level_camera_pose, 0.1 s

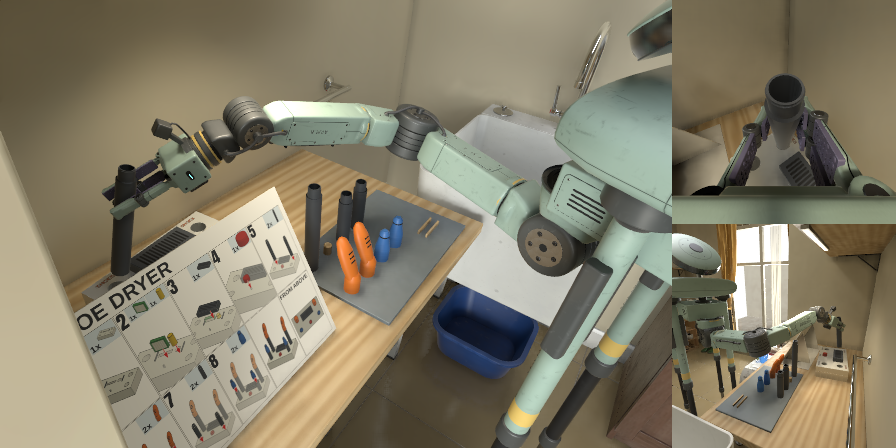R -324 466 639, -81 44 -40, -44 0 90, 30. Base. Camera 1514, 4 61 79, 100 -6 0
R419616410419544460456500590030 B500500500

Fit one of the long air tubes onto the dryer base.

R416622407419542460456499590000
